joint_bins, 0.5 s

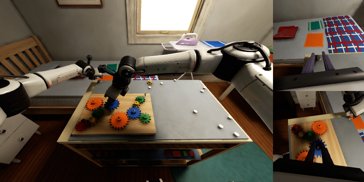R joints 98 13 -101 92 -90 54 17, 492 100 106, 21 42 -88, 90 -44 0, 24. L joints 86 19 -105 41 -105 37 36, 807 235 59, 69 0 -72, 0 -100 0, 33. Torso joints 316. Base. Camera 152 -8 489, 73 -8 -68, -10 -99 0

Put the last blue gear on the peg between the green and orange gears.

127 118 128 123 127 129 129 0 128 128 128 128 128 128 128 66 128 128 128 128
